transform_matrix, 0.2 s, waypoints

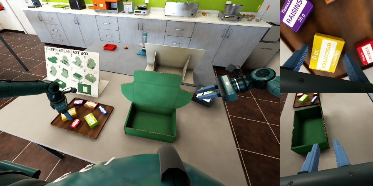R 535 -183 217, 4 80 -60, 100 -1 5, 30. L 416 518 29, 0 0 -100, -73 -68 0, 77. Base. Head 12 45. Camera 109 17 602, 69 15 -71, 21 -98 0
right matrix: -0.033 0.999 0.037 0.535 0.603 -0.009 0.798 -0.183 0.797 0.049 -0.602 0.217; gripper: 0.030
left matrix: 0.685 -0.729 0.005 0.416 -0.729 -0.685 -0.001 0.518 0.004 -0.003 -1.000 0.029; gripper: 0.077
base: 0.000 0.000 0.000
head: 0.211 0.786

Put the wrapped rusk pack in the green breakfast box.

right matrix: -0.033 0.999 0.037 0.535 0.602 -0.009 0.798 -0.183 0.797 0.049 -0.601 0.217
left matrix: 0.685 -0.728 0.009 0.416 -0.728 -0.685 0.001 0.518 0.005 -0.007 -1.000 0.018
head: 0.208 0.784
